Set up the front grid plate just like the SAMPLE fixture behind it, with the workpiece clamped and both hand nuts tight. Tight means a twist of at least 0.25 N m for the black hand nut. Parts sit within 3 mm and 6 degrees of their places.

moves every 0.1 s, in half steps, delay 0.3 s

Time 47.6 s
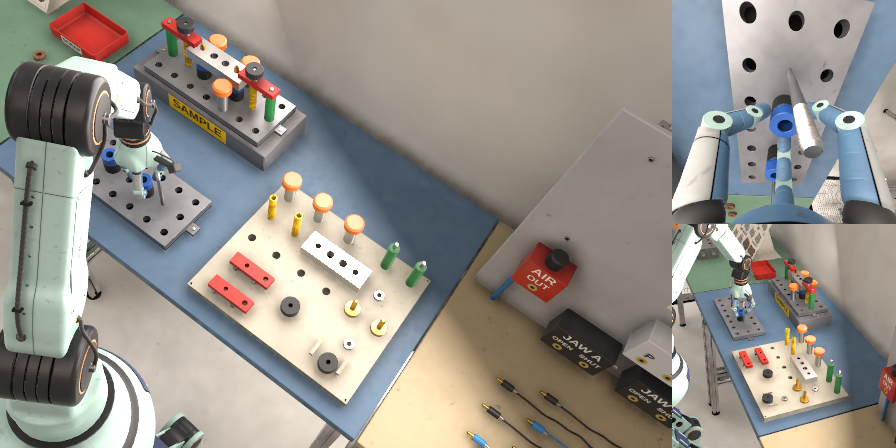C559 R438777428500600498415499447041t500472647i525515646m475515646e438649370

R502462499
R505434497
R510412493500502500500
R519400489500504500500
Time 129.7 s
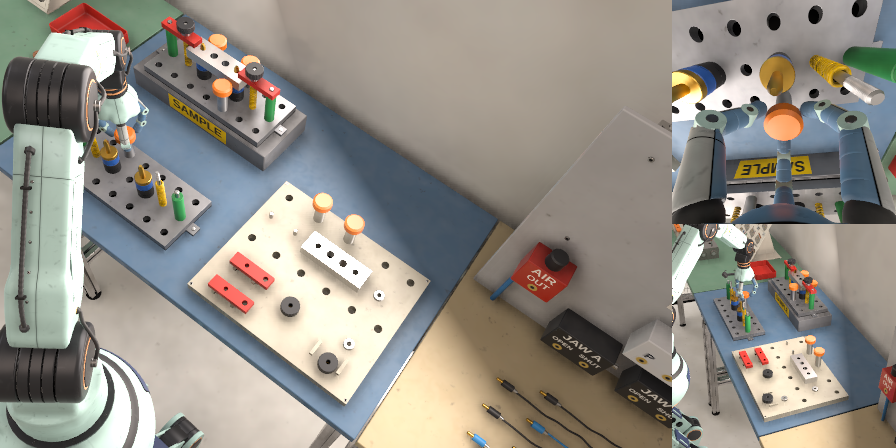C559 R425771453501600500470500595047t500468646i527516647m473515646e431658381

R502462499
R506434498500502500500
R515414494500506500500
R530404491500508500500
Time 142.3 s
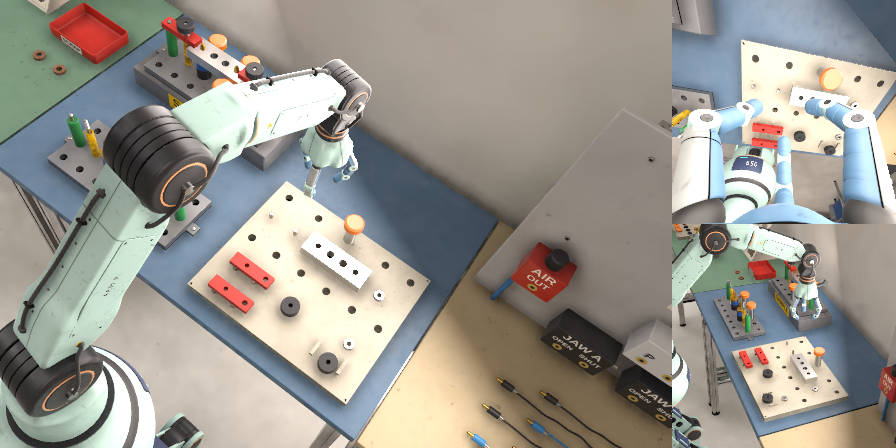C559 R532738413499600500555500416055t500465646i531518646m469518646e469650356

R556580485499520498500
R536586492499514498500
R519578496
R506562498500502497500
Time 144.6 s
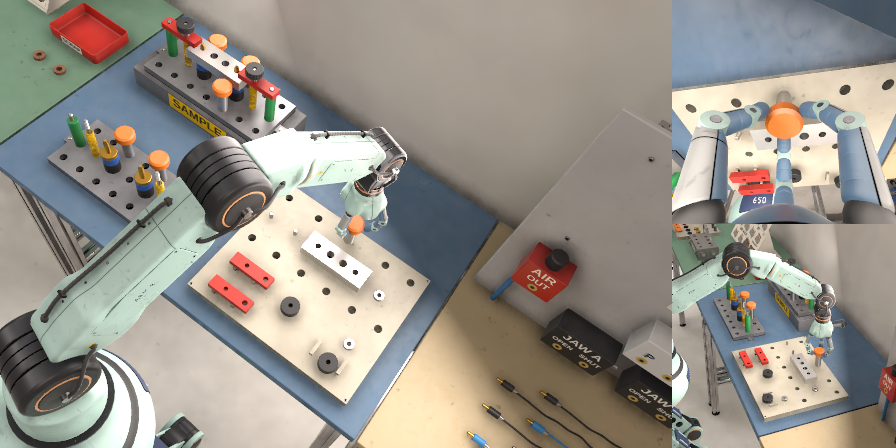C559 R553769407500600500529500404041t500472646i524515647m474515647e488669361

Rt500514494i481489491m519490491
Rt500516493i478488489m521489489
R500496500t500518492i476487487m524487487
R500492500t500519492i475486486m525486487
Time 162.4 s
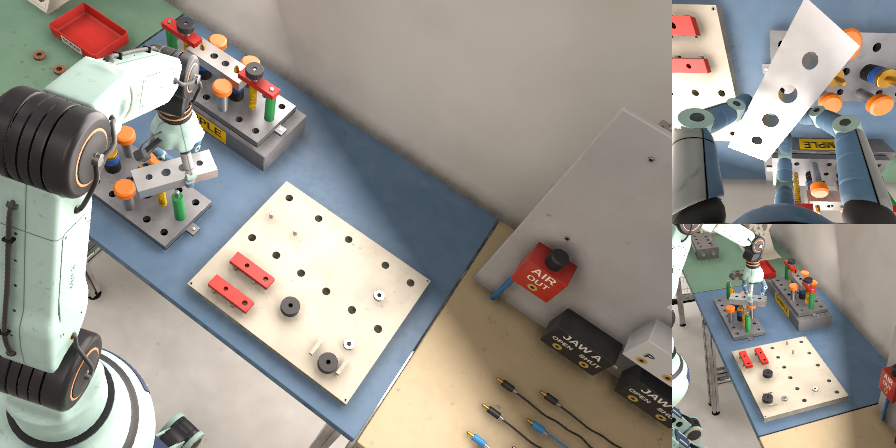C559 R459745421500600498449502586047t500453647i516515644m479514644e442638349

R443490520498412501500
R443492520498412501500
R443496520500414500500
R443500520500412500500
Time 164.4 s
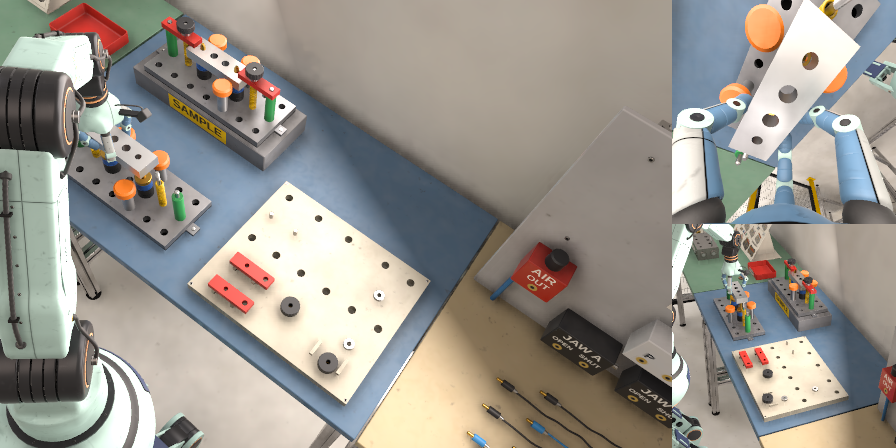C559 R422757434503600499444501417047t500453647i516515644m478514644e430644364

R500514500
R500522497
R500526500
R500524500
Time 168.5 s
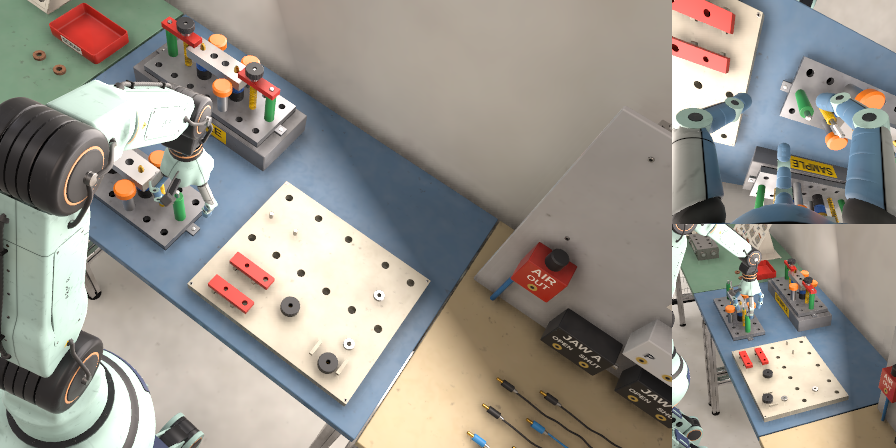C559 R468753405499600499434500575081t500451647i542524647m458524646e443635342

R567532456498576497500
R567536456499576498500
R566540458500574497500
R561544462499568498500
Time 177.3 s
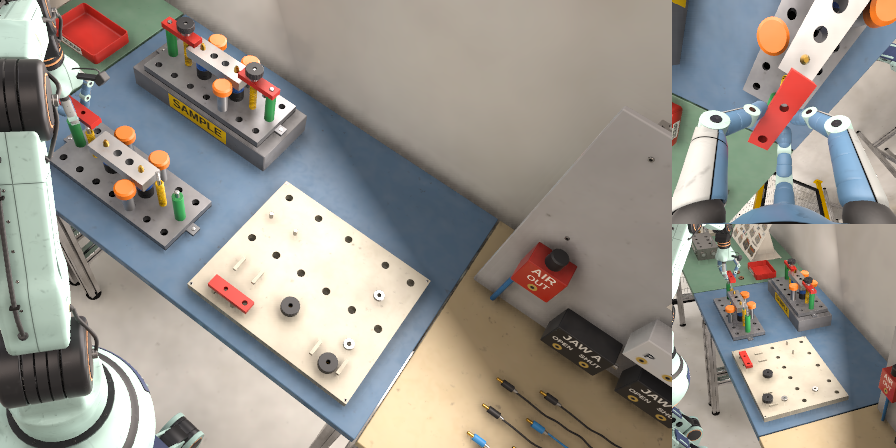C559 R402752450507600502444506417024t500471647i511509645m486509644e420651373

R499518498
R499524498
R500526500
R502526499
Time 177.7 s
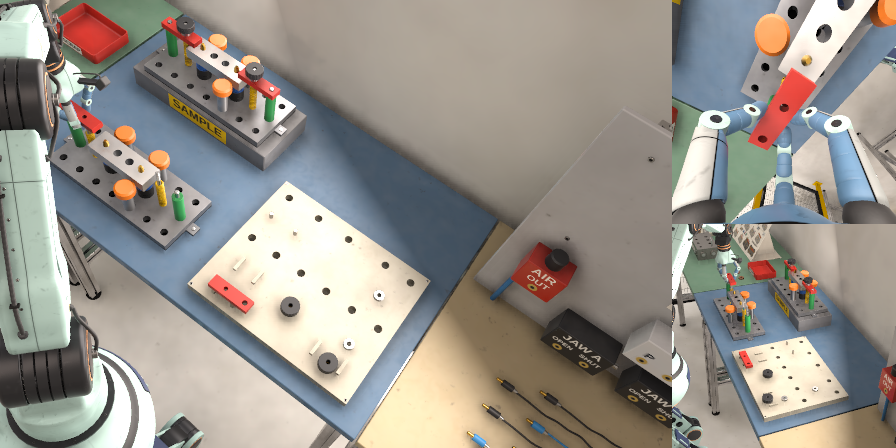C559 R402755450507600502444506417024t500471647i511509645m486509644e420652374

R502522499
R500516500
R500510500
R500506500
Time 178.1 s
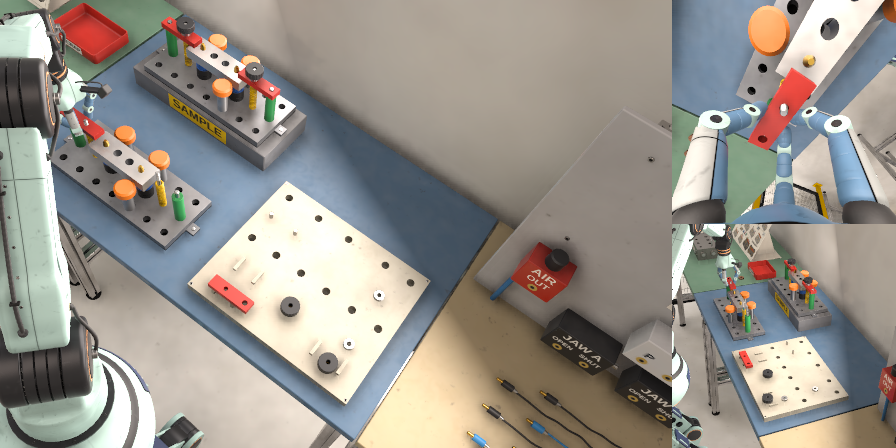C559 R402761450507600502444506417024t500471647i511509645m486509644e420654376

hold
R500500500
hold
hold
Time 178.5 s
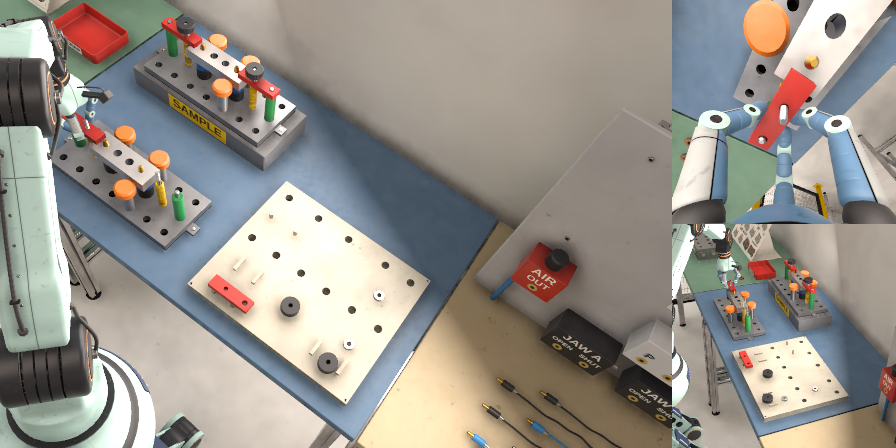C559 R402764450507600502444506417024t500471647i511509645m486509644e419655378

R500502500t500511496i498495498m500496499
Rt500501500i499500500m501500500
Rt500498500i502501500m498501500
Rt500496500i504501500m496502500
Rt500491499i516507501m487506501
Ri520508502m485507502
Rt500499499i515506501m489505502
Rt500504500i506502501
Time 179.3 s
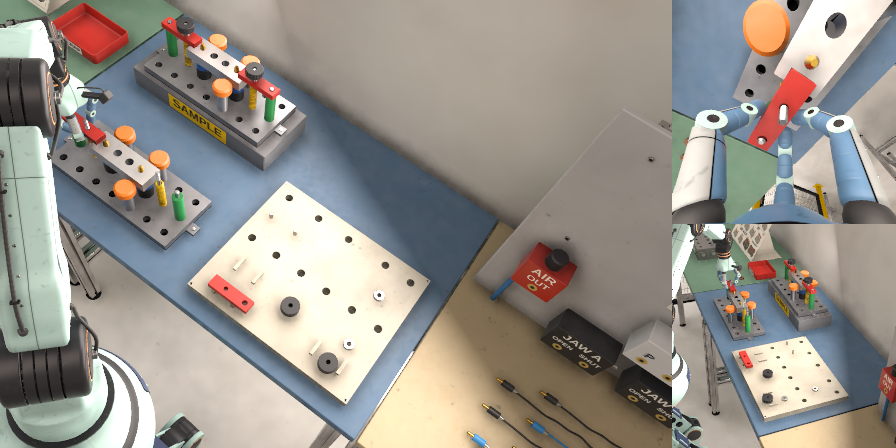C559 R402764450507600502444506417030t500467648i513511644m484511644e419655378

R501498502
R502498503
R504484502i500499500
R504460499500504500500
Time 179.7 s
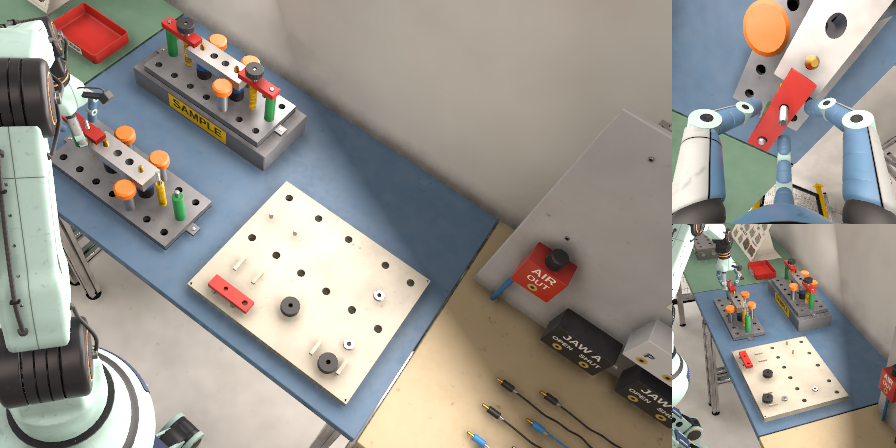C559 R402764450507600502444506417053t500464647i530518646m471517646e419655378

R514438488500516500500
R533424470500532500500
R553432453500552503500
R565454439500566503500
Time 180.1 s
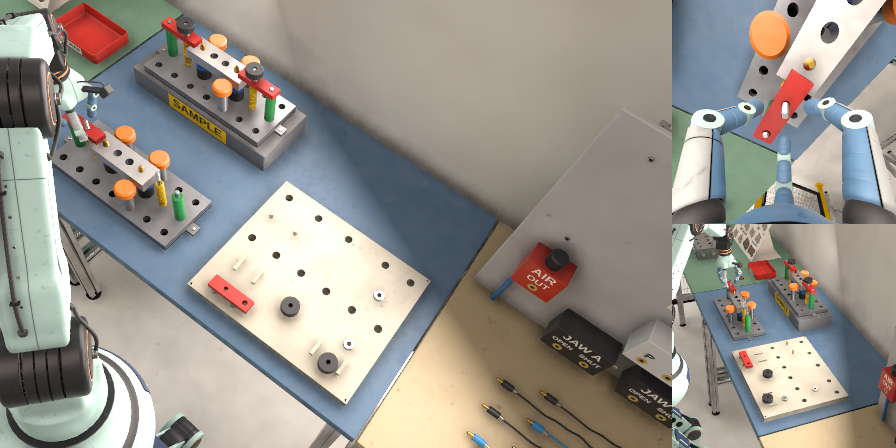C559 R403759450507600502442506419052t500466647i530517647m471517646e420654376

R573474434498574501500
R575490433498576501500
R576502431498576501500
R578508430498578501500
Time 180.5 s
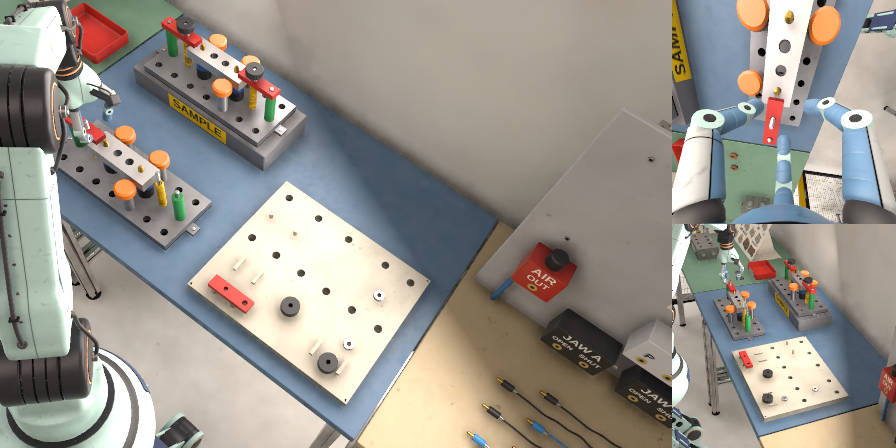C559 R415746439506600500414505449052t500466647i530517647m471517646e426645365

R576510431500576500500
R576512431500576500500
R576512431500578500500
R576512431500578500500
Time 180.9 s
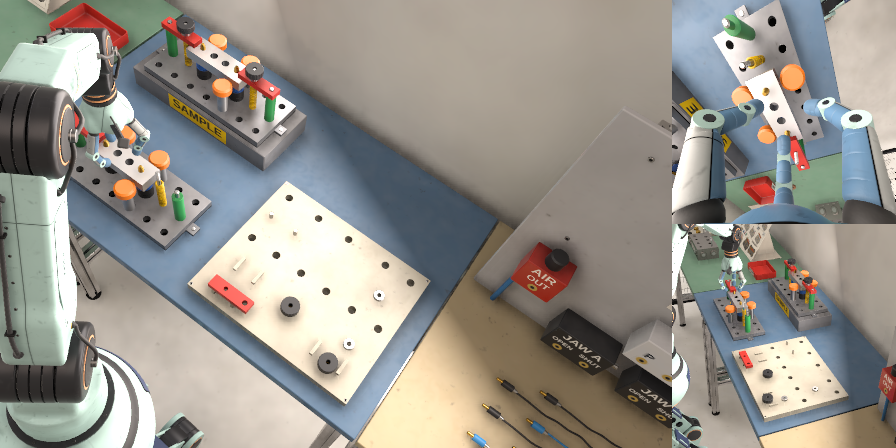C559 R431746424504600497400504505052t500466647i530517647m471517646e433638353

R575512433500574500500
R575512433500576500500
R573512434502576499500
R575512433500574497500
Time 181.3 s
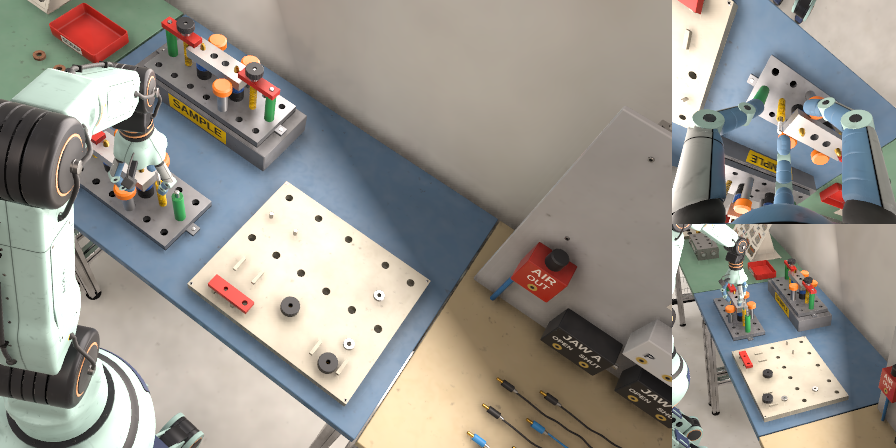C559 R448749409501600497420503559052t500466647i530517647m471517646e438634343

R576512431500576497500
R576514431500576497500
R576520431500576497500
R576528431500576497500
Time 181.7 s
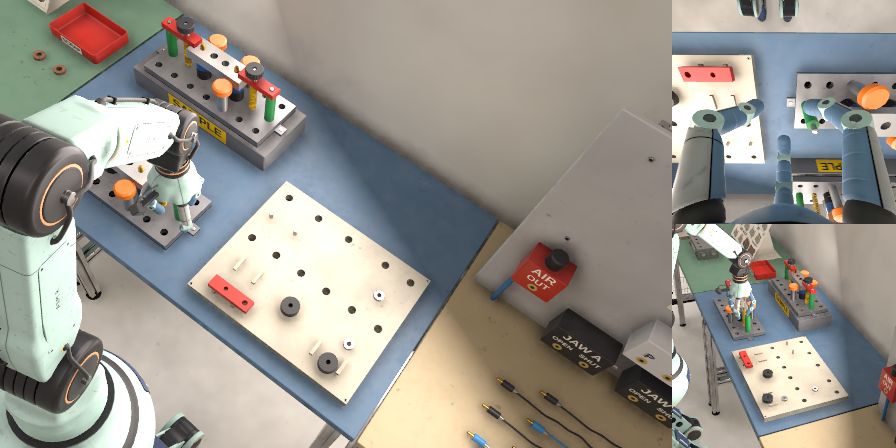C559 R464752394499600498465502593052t500466647i530517647m471517646e440632334

R572540435500572497500
R568556440500568497500
R557566452499556498500
R540572467499538498500
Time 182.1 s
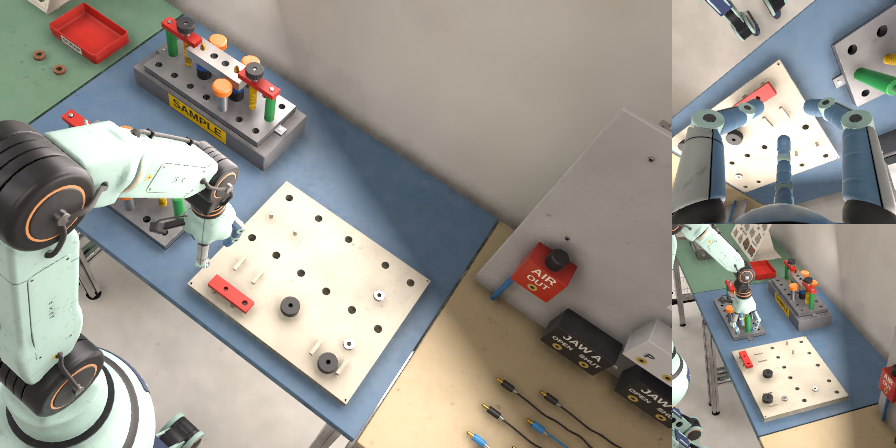C559 R481757379499600500522500598052t500466647i530517647m471517646e441632331

R523566481498522497500
R510550493
R500530497
R497512500502500499500
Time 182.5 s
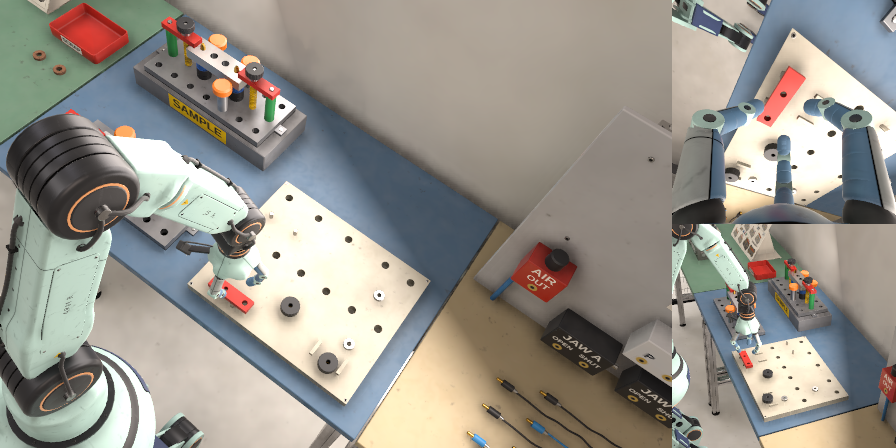C559 R491771369499600500556500583052t500466647i530517647m471517646e451635337

hold
hold
hold
R503504500t500498500i502501500m498501500
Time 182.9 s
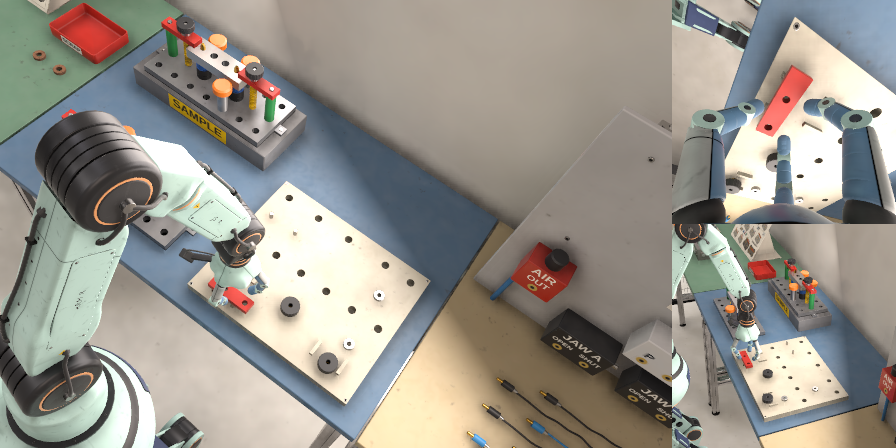C559 R492776369500600500558500581052t500466647i530517647m471517646e457638341

R503510500500498500500
R502518499i501501500
R500522500
R500520500
R500516500
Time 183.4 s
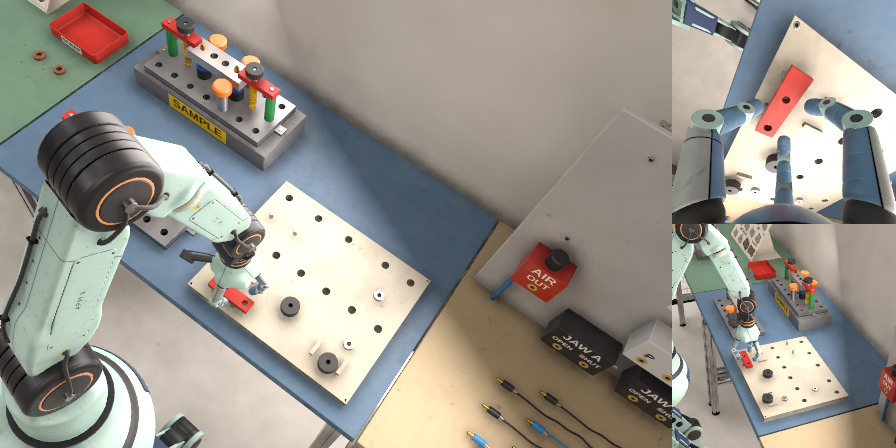C559 R492777369500600500557500582055t500464647i531518647m470517646e457639342

R500510500
R500506500
hold
hold
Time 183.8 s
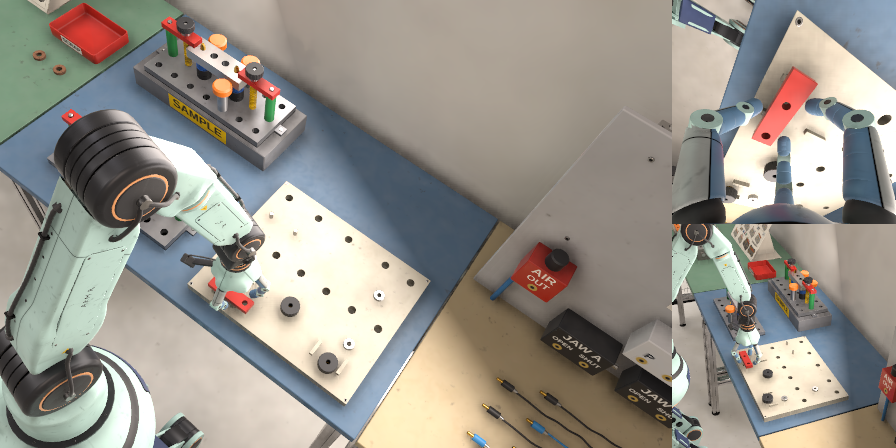C559 R492782369500600500557500582056t500464647i531518647m469518646e460641345

hold
Rt500506500i496497500m504498500
hold
Rt500506500i496498500m504498500
Rt500506500i496498500m504498500
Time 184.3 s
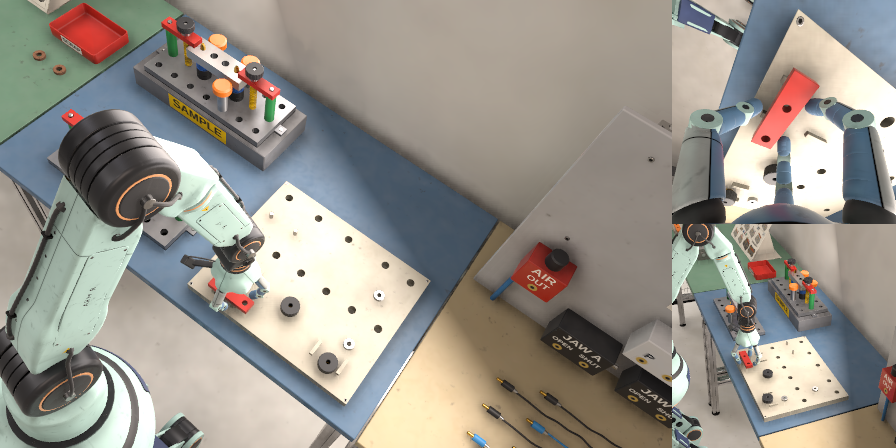C559 R492782369500600500557500582055t500464647i531518647m469518646e461641345

Rt500506500i496498500m504498500
Rt500501499i496498500m504498500
Ri496497500m504497500
Ri501500500m504497500
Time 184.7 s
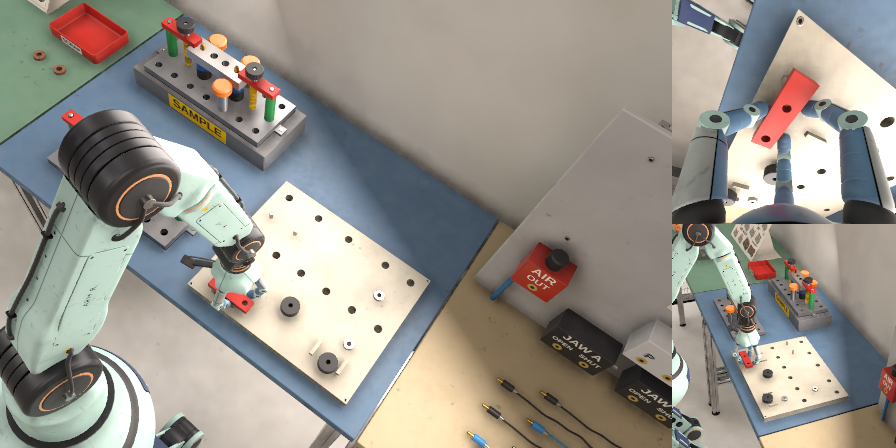C559 R492782369500600500557500582042t500472647i526515647m474515646e461641345

Rm504497500
Rm504497500
Rt500502500i496498499m503498499
Rt500508497i488493495m509494495
Rt500514495i482489492m516490491
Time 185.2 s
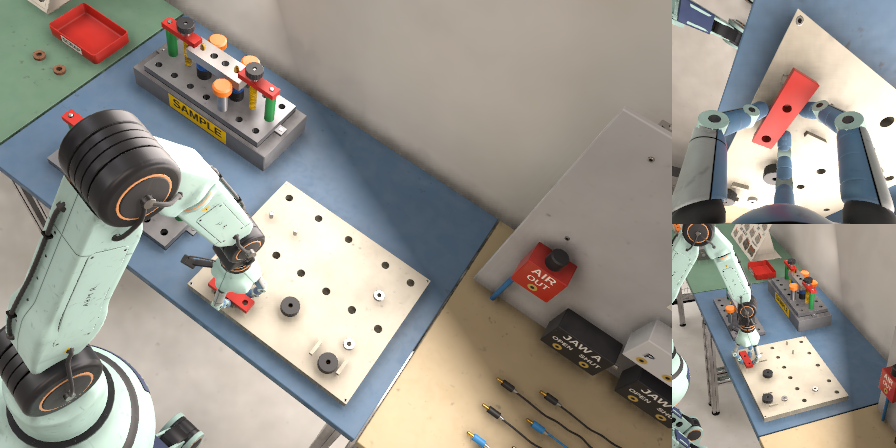C559 R492782369500600500557500582039t500471646i524514647m478513647e461641345

Rt500516494i484489492m516488491
Rt500517494i490490495m513488493
R498496501t500517493i496490497m512488493
R498492501t500516494m511487493
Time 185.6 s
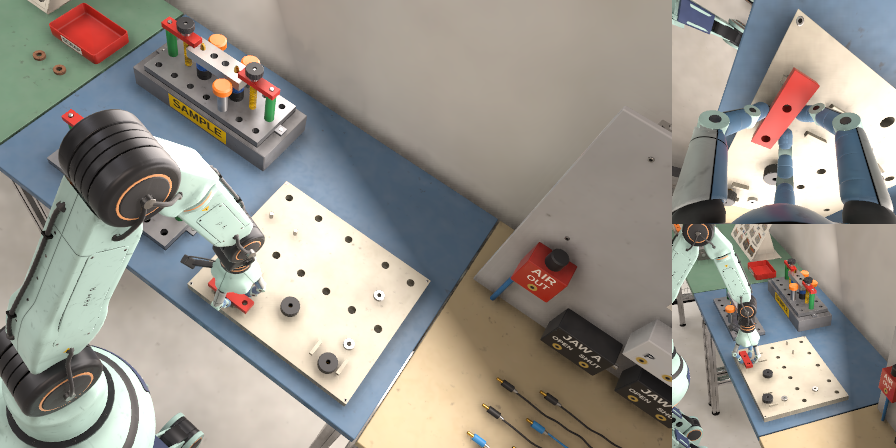C559 R492782369500600500557500582029t500472646i516512644m484512645e461641345

R497484500i497489497
R497476500i497488497m509487493
R500474500m506487494
R501476502
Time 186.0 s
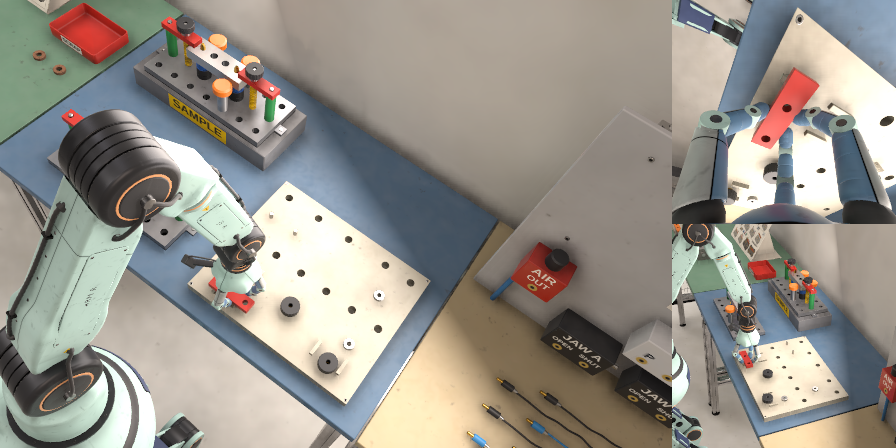C559 R492782369500600500557500582025t500473646i513511644m486511645e461641345

R500484500i496490496m504486495
hold
Rt500518492i497490496m504486495
Ri498490497m503486495
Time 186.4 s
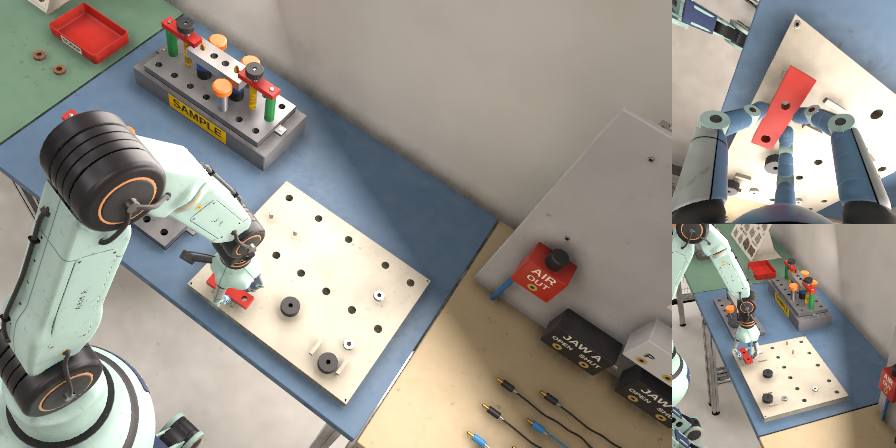C559 R492777369500600500557500582025t500472647i514510644m488510644e457639342

hold
R495488506i500490497m503486495
R487472516498500501500
R473458534500500503500
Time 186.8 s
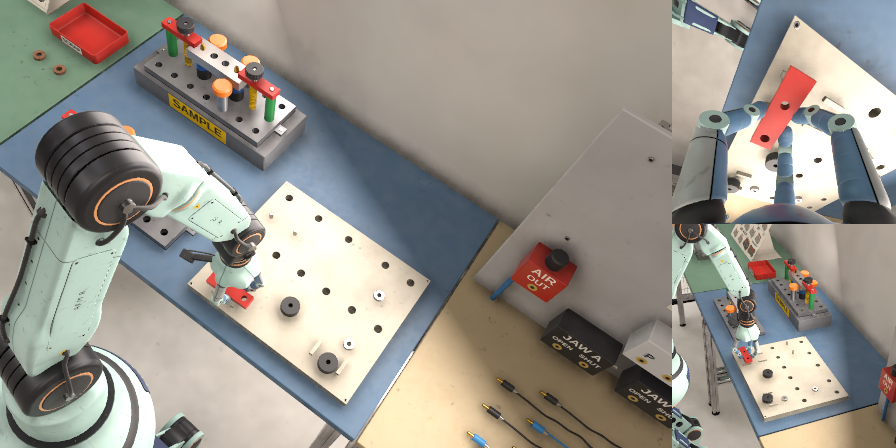C559 R492776369500600500557500582025t500471647i514509644m487509644e457638341

R458450554i501489498m502486496
R448448568500502503500
R446450572501502504500
R445452575
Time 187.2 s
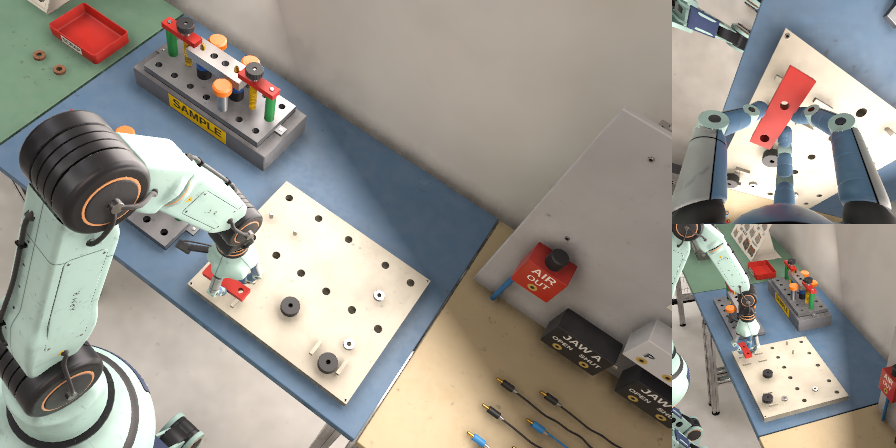C559 R489771373500600500557500582025t500471647i514509644m487509644e452636340

R443454575501500504500
R441456576501502504500
R442458578502502506500
R444462576
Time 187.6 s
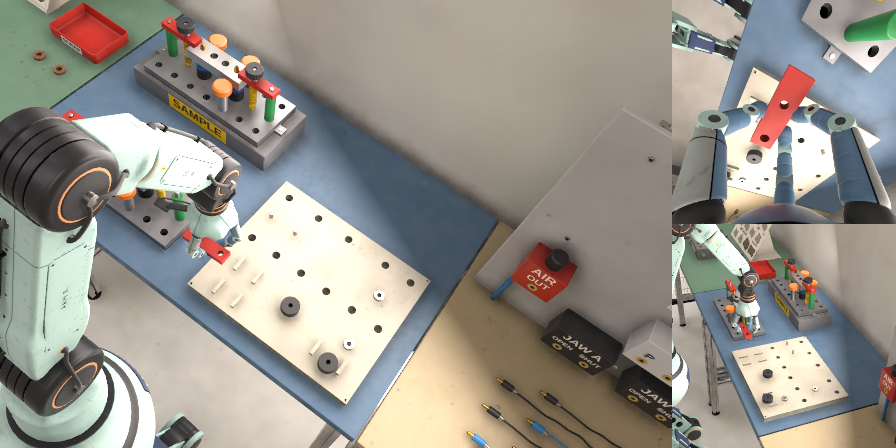C559 R478761388498600500558501581025t500470647i515508644m487509644e445634338

R442464578502500503500
R443470575502502503500
R450484567502502506500
R464500550
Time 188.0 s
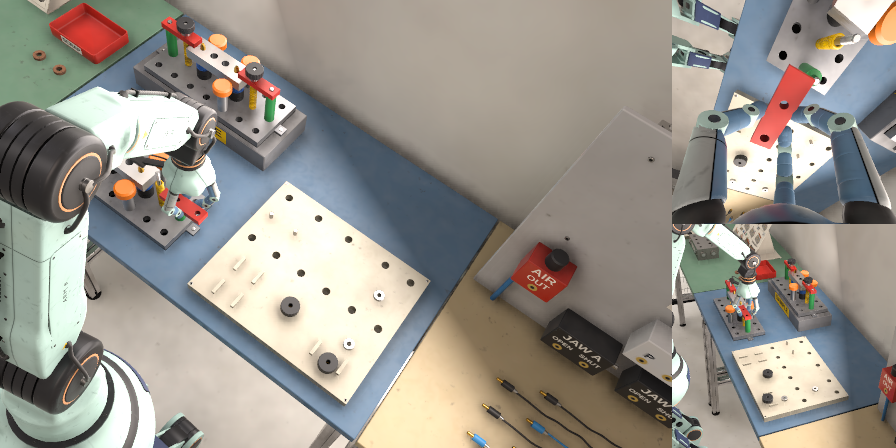C559 R467753402496600500559502581025t500470647i515508644m487509644e442635341

R482512527
R492514510
R497508502
hold
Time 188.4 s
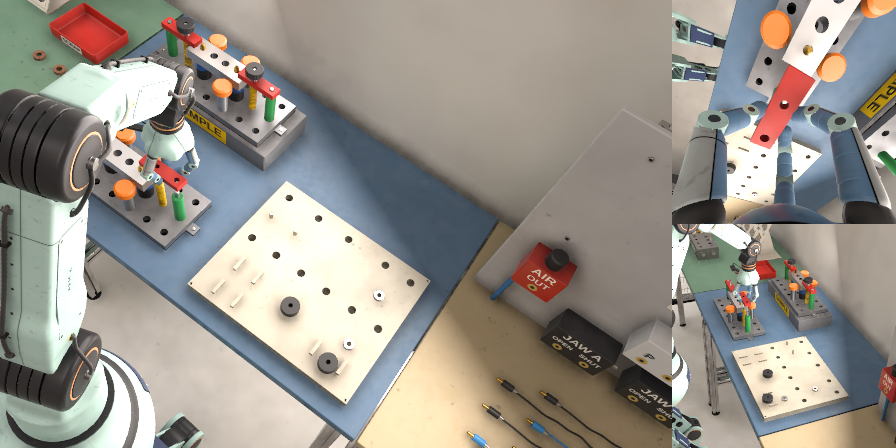C559 R455748419494600501560503580025t500470647i515508644m487509644e441637348

hold
Rt500520491m502487496
R502500499
R503502500500502500500
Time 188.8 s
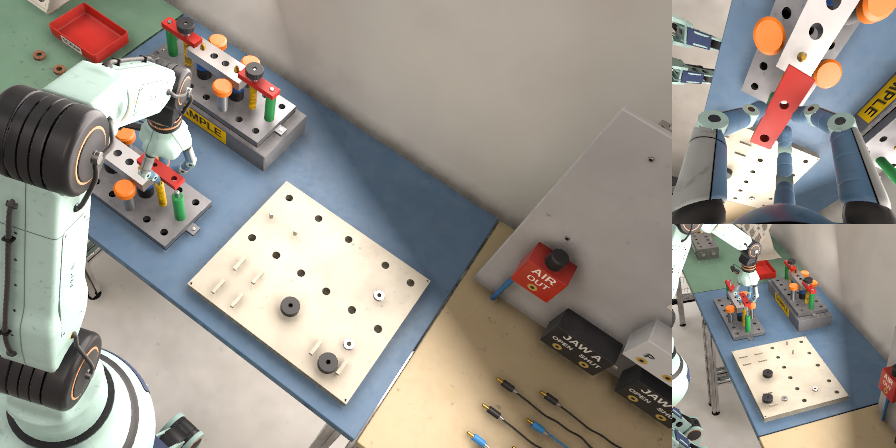C559 R454751420493600501559503580025t500470647i515508644m487509644e442638350

R503508500
R502516499
R500518500
R500514500
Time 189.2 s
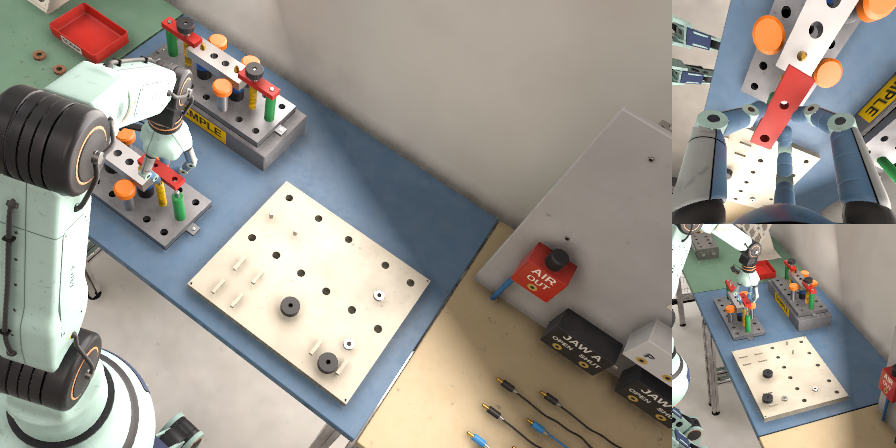C559 R454751420493600501560503580025t500470646i515508644m487509644e442638350

R500516500
R500520500
R500524500
R500526500
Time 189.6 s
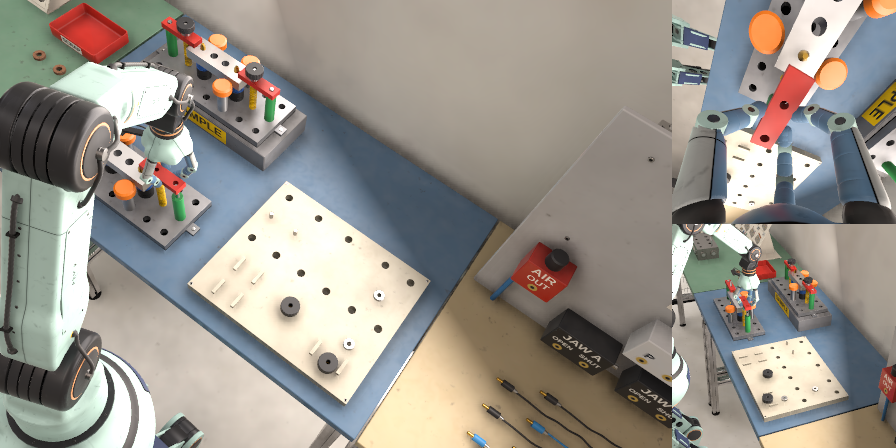C559 R454755420493600501560503580025t500470646i515508644m487509644e442639352

R500524500
R500520500
R500514500
R500508500
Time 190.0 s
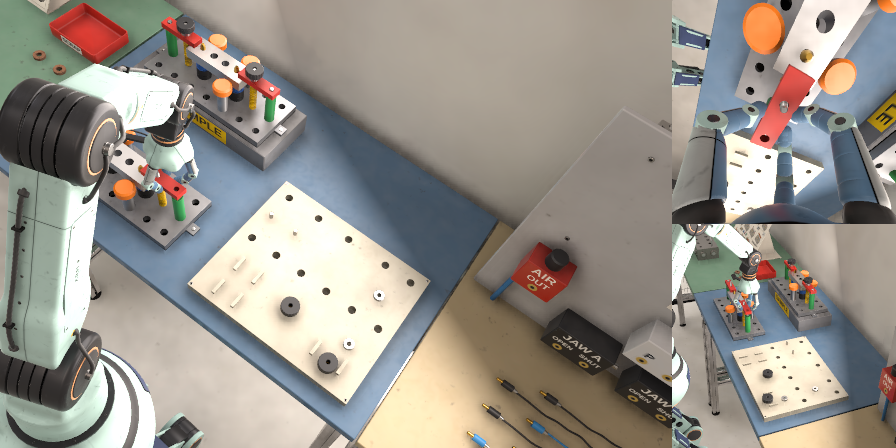C559 R454761420493600501560503580025t500470646i515508644m487509644e443640355

hold
R500500500
hold
hold
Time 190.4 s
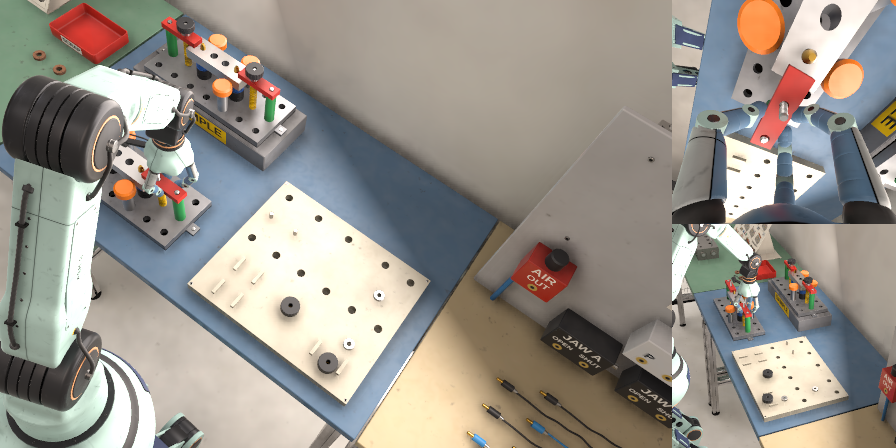C559 R454764420493600501560503580025t500470646i515508644m487509644e444642357

R500502500t500510496i500496499m502495498
Rt500500501i499500500m501500500
Rt500498500i502501500m498501500
Rt500496500i504502500m496502500
Rt500493499i512506501m486506501
Rt500493500i514507502m482507502
Rt500499500i510505502m488505502
Rt500504500i505503501
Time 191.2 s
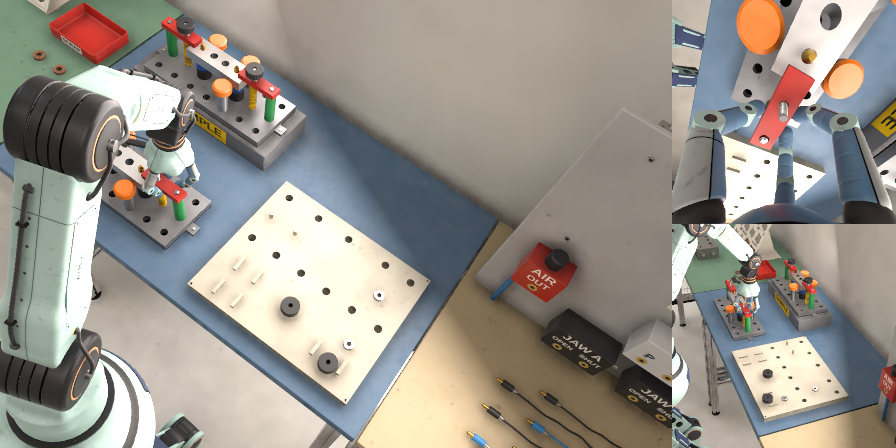C559 R454764420493600501560503580030t500467647i516510644m486511644e444642357

R499496498
R497492495
R497484495
R498476497
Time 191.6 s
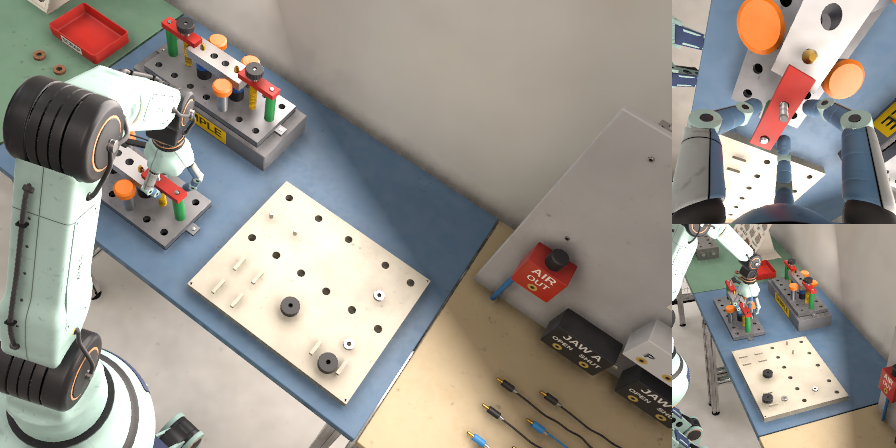C559 R454764420493600501560503580052t500465647i529516646m471517646e444642357

R500474500
R500478500
R500486500
R500494500
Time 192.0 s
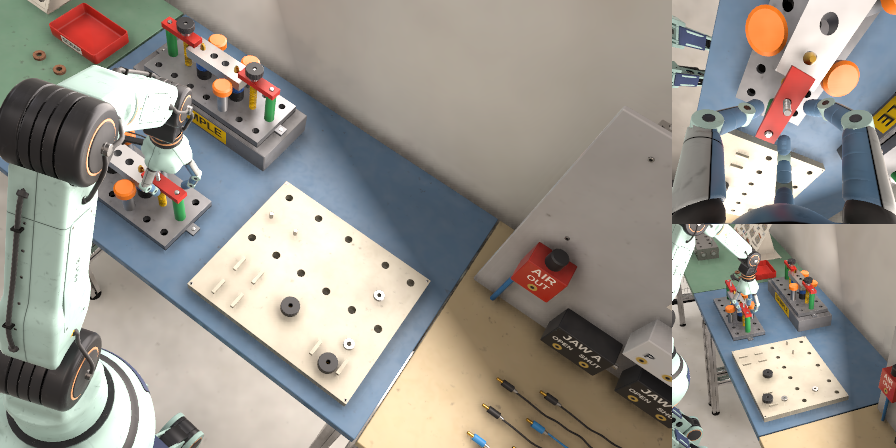C559 R453760419493600501560503580051t500466646i529517646m471517646e443640354

hold
hold
Rt500498501i502502501m497501501
Rt500486504i512507504m488507504
Rt500470504i527515504m473516504
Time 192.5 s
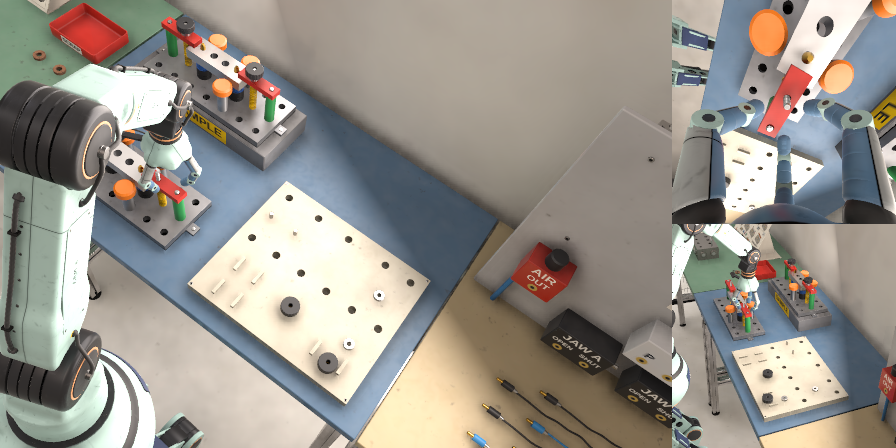C559 R454758419493600501560503580051t500466646i529517646m471517646e443639353

Rt500463500i535520500m465520500
Rt500470497i529517496m471517496
Rt500481496
Rt500490497
hold
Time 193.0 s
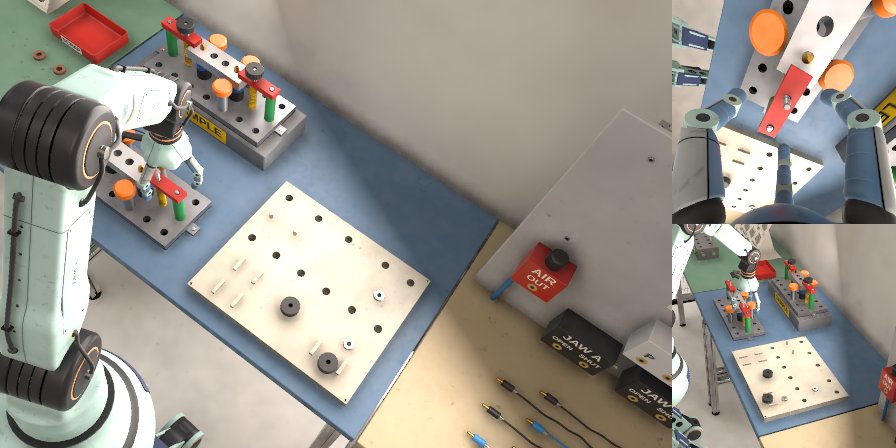C559 R454758419493600501560503580109t500437651i554531651m446531651e443639353

Rt500499500
R511496495t500513501i490494500m510494500
R529492489t500514500
R554492479i491494499m509495499
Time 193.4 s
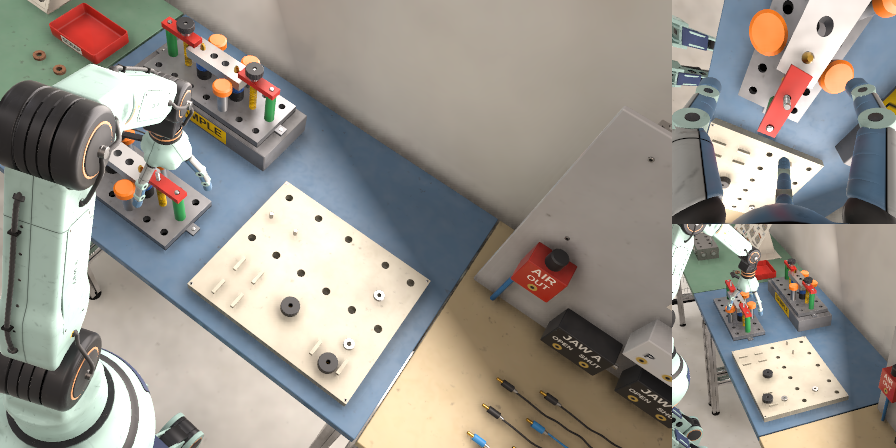C559 R454758419493600501560503580142t500417646i570541647m430541647e443639353

R575500471499500498500t500506499i491495499m508495499
R588508465t500505500i490494500m509495500
R594514463500498497500t500506500i489494500m510494500
R594516463t500506500i489494500m510494500
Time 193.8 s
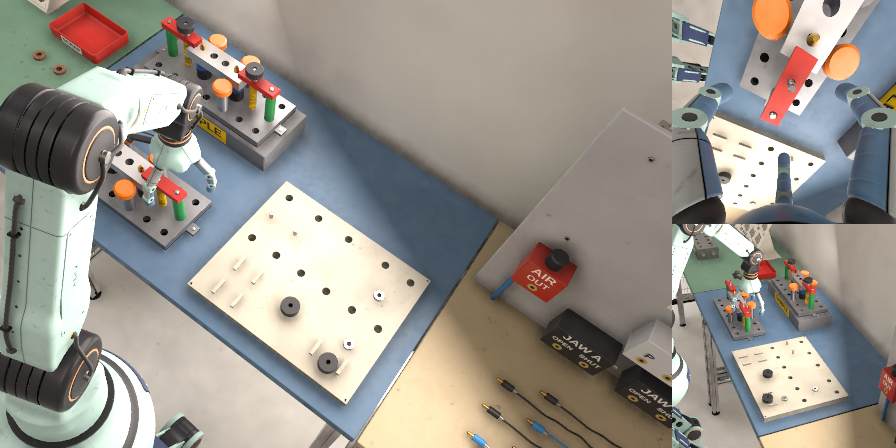C559 R460756417493600501560503580122t500431647i560534647m440535647e444639351

R594518463499500496500t500507500i489494500m510494500
R596518462t500508500i489494498m510494500
R596518462t500509500i489494494m510494496
R594520463498498497500t500509500i490494490m510494492
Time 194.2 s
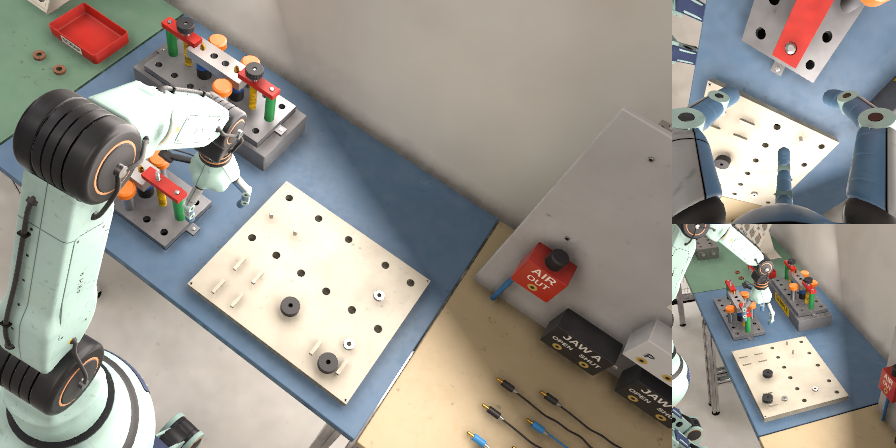C559 R477758410494600501559502580102t500437647i549528646m450529647e450640350

R592520464t500509500i489494489m512493487
R594518463t500511495i490494492m510494490
R594518460499500496500t500512491i493495496m509495494
R593518462t500512489i498499499m503499498
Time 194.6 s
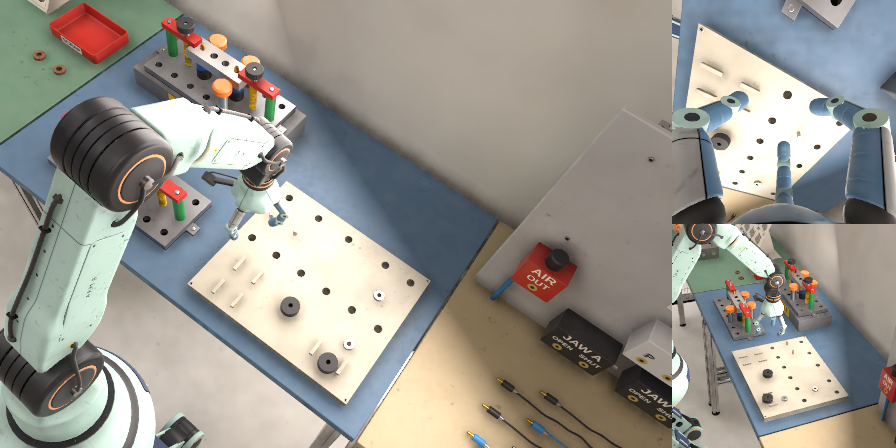C559 R500763401495600501559502581071t500449647i533519640m465520643e459643351

R592518464t500513491i498499500m504498500
R595518465m502499500
R594518463499498496500t500505499m501499500
R592518464t500496503i495497498m504497498
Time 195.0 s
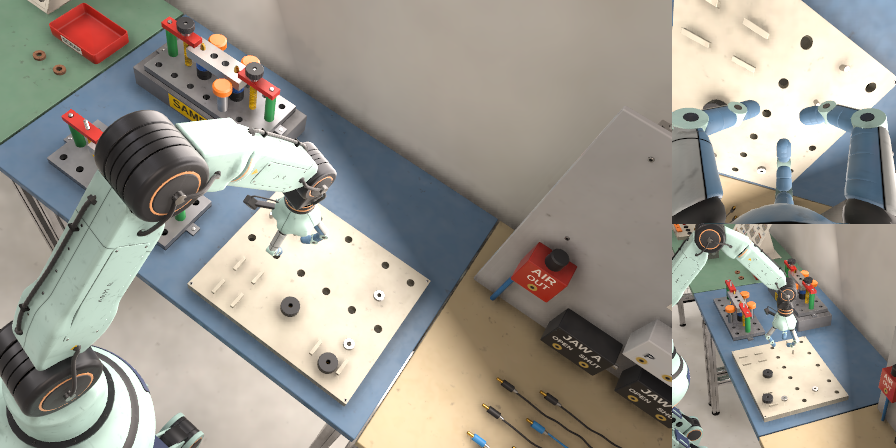C559 R520767392497600501559502581045t500464638i524513633m476514633e470648351

R594520463t500494502i499500500m501500500
R592522464t500500498
R592522464499500496500t500504497
R586522466m499500500
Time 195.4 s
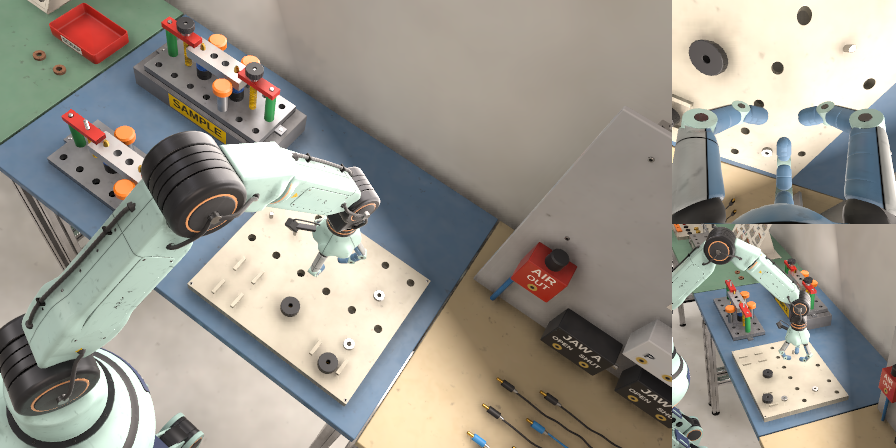C559 R541771384498600500558501581037t500471635i522512633m478513632e481655350

R572522471t500503499
R554522479t500503500i501500500
R531522488t500502500
R514516495
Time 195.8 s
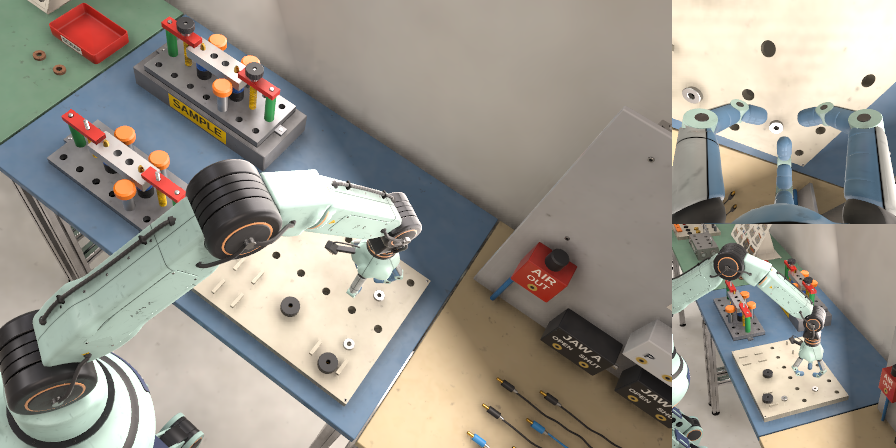C559 R561776376499600500558501581036t500472633i521513633m478513633e493665348

hold
hold
hold
R499506498500498497500
